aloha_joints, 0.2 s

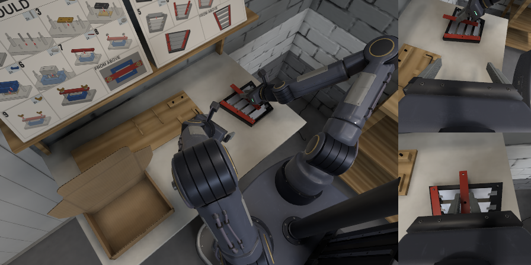R joints 70 42 50 128 29 -31 -80, 468 -338 874, 70 -2 -72, -4 -100 -1, 21. L joints -29 34 -9 116 61 29 65, 399 -74 977, 9 -70 -71, -99 -12 0, 110. Torso joints 527. Base. Camera 146 322 1755, 32 -36 -88, -70 -71 4
[-0.515, 0.587, -0.155, 2.027, 1.065, 0.514, 1.129, 1.00, 1.216, 0.725, 0.866, 2.234, 0.511, -0.547, -1.397, 0.19, 0.527, 0.000, 0.000, 0.000]

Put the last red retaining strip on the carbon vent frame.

[-0.519, 0.584, -0.158, 2.026, 1.060, 0.517, 1.137, 1.00, 1.340, 0.697, 0.902, 2.257, 0.508, -0.595, -1.339, 0.00, 0.526, 0.000, 0.000, 0.000]
